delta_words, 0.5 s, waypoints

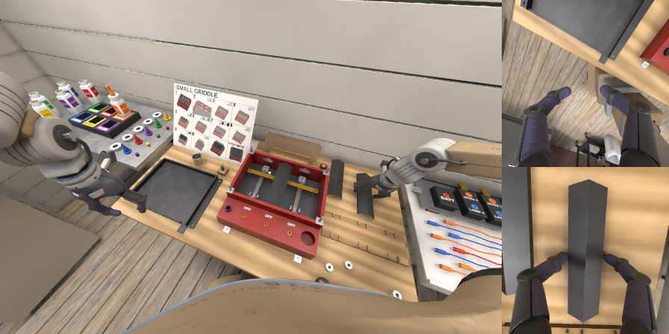R 475 601 357, 10 97 24, 93 0 -36, 57, tips 0 -36 147, 0 38 147. L -315 404 188, 0 100 0, 99 0 15, 44, tips 0 31 146, 0 -30 147. Base. Camera 1458, 0 77 64, 100 0 0

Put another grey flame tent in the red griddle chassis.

R right 0 tipleft 1 close 34t500542482i500443472 L right 0 close 1t500500500i500499500 B500500500
